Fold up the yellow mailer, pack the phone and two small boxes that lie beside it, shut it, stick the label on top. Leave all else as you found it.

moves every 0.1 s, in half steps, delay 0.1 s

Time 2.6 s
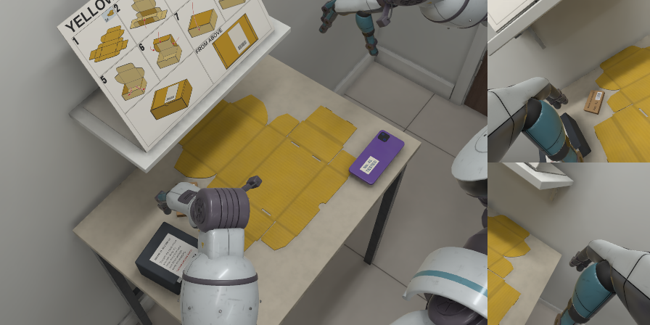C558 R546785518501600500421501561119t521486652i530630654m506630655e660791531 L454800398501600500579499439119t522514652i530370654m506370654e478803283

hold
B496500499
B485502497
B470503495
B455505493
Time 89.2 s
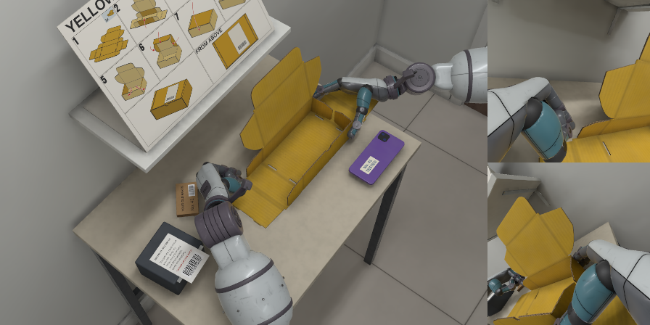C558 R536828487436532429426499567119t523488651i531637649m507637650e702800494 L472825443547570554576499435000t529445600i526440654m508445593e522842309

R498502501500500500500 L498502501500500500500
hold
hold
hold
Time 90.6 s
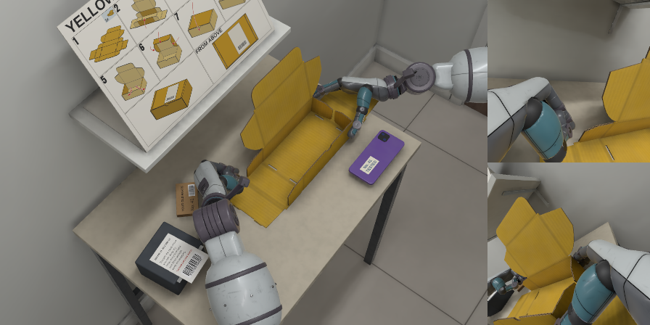C558 R536827487436532429426500567119t522488651i531637649m507637650e702799494 L472826444547570554576499435000t529445600i526440654m508445593e510826298

L500498500501500502500e470434466
Le472434471
Le473436475
Rt497526503i499487504 Le476436478
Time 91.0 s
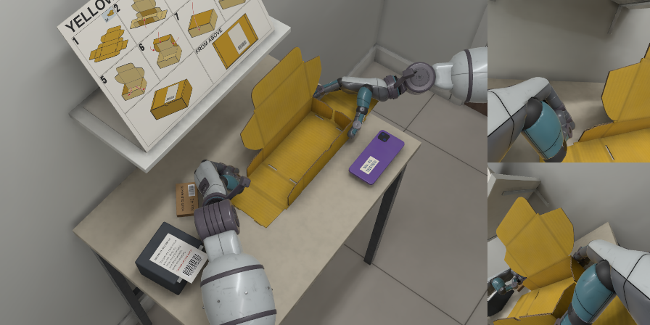C558 R536827487436532429426500567119t522488651i531637649m507637650e702799494 L472825444546571554576499435000t529445600i526440654m508445593e504813292

Le477436482
Le480436485
Le482436489
Le485444492
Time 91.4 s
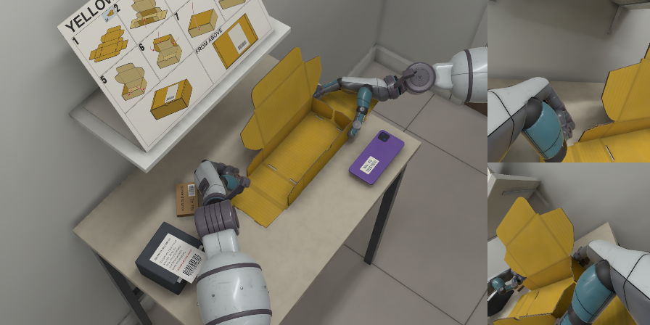C558 R536827487437532429426500567119t522488651i530637649m507637650e702800494 L472826444546570554577499436000t529445600i526440654m508445593e499801288

hold
hold
hold
L502508514507500496500
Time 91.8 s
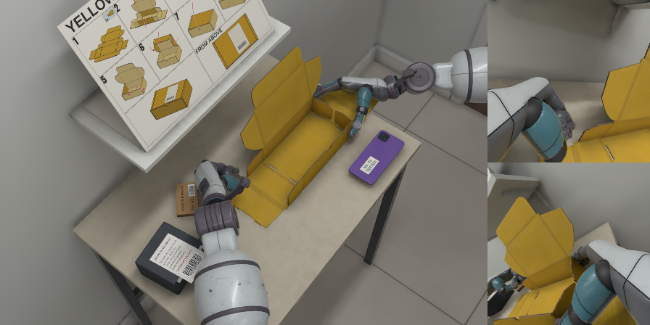C558 R536827487437532429426500567119t522488651i530637649m507637650e702800494 L472826443546570554577499436000t529445600i526440654m508445593e497793287

L509514527513500494500
L526518527511500494500
L541512516e502506499
L551506496
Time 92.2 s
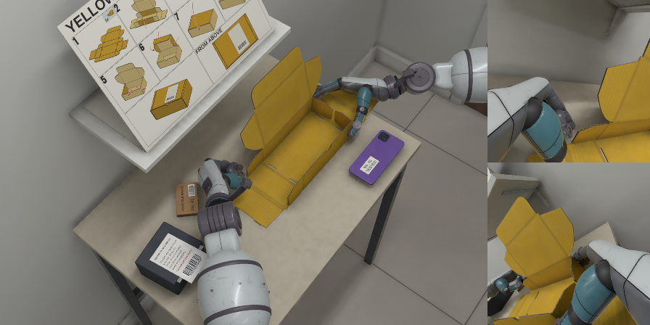C558 R536827487437532429426500567119t522488651i530637649m507637650e702799494 L475828448549565558576500436000t529445600i526440654m508445593e498797289

Rt498526503m499487502 L550502479
L551502477
L554502484
L559502500
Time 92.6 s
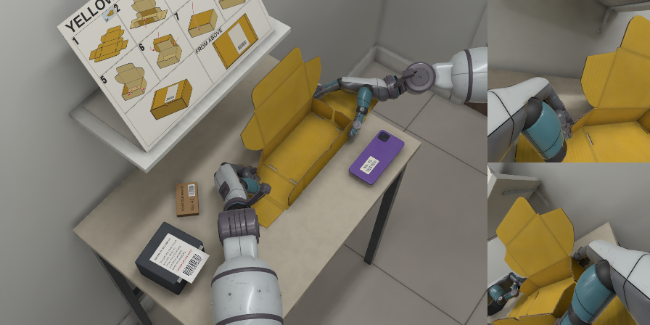C558 R536827487437532429425500567119t522488651i530637649m506637650e702800494 L486828444548566558577501436000t529445600i526439654m508445593e499797284

L556502509e501502502
L545502517i500503499
L529500511
L507496477i500504499
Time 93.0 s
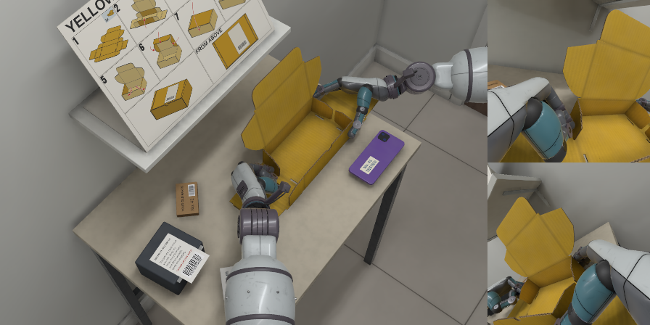C558 R536827487437532429425500566119t522488651i530637649m506637650e702800494 L495829446548566558577501436000t529445600i525438654m508445593e499798283

L489494436503498501500
L484494400506492504500
L496498386507488508500i500501500e528482381
L531500395509484510500
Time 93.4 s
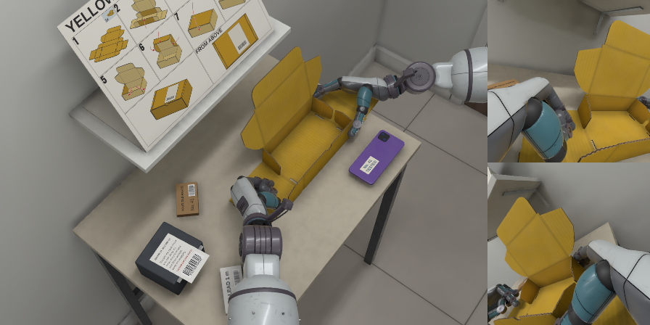C558 R536827487437532429425499567119t522488651i530638649m506637650e702800494 L494827432544565561579504439000t529445600i526441653m508445593e501797272

L561502417510484511500i500499500
L575504454509486508500
L565502491506490506500
L540506525i500499500
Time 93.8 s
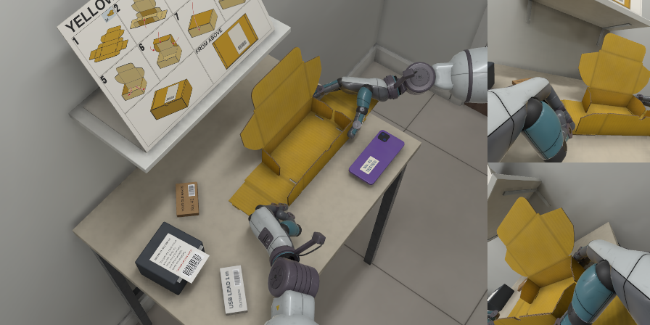C558 R536827487437532429426499567119t522488651i530638649m506637650e702800494 L505827418532564569585513449000t529446600i526440654m508445593e509799253

L511506545e489524544
L483504550e485512549
L470502548e484506547
L468502549
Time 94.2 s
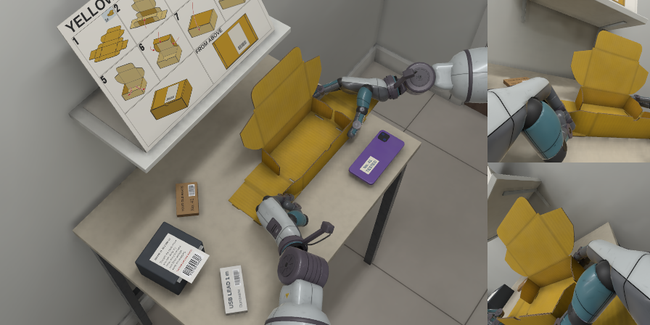C558 R536827487436532430426499567119t522488651i530638649m506637650e702800494 L506828426531564570585514449000t529446600i526441653m508445593e508805259

L477504552t501499500
L489502556i499498501
L502502556
L509500547
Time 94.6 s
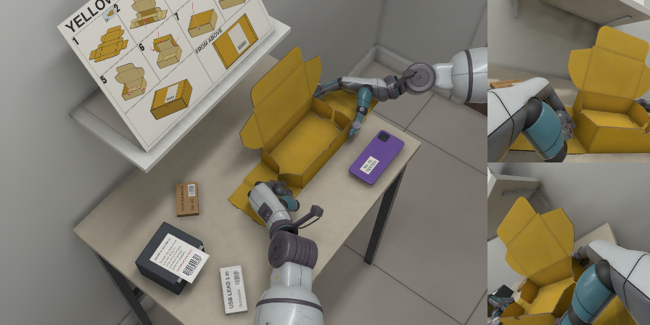C558 R536827487436532430426499567119t522488651i530638649m506637650e702799494 L502829436532564570585514449000t530446600i526441654m508445593e505807269

L505498528
L475492489499502498500e492474488
L448486458499506496500
L450488456i500499500
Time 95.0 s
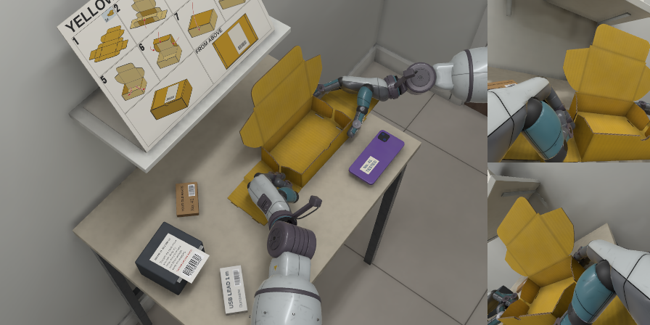C558 R536827488436531430426499568119t522488651i530638648m506638650e703799494 L500828439533564569585513448000t530446600i526440654m508445593e504808275

Li500501500
hold
hold
hold
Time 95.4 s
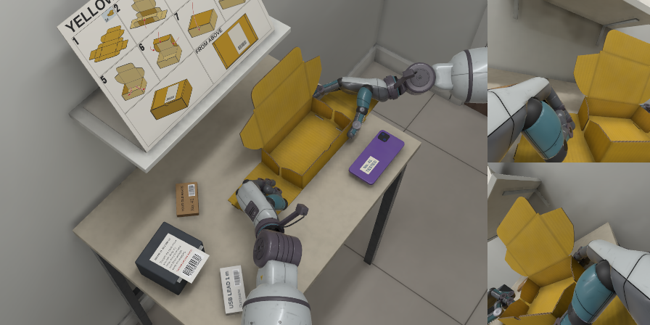C558 R536827487436532430426499567119t522488651i530638648m506637650e702800494 L495827435534564569584512447000t530445600i526440654m508445593e503802269

hold
L499500498
L499500496
hold
Rt496525502m501486502
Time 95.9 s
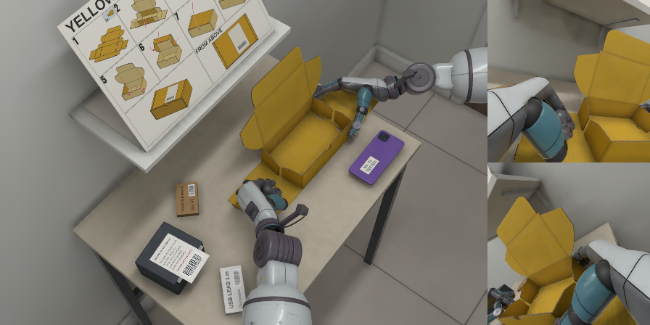C558 R536827487436532430426499567119t522488651i530638648m506637650e702800494 L495826434534564569584512447000t530445600i526440654m508445593e503802269

hold
hold
L475492468505492503500
L451484434511484507500
L435478412516480510500e532496412
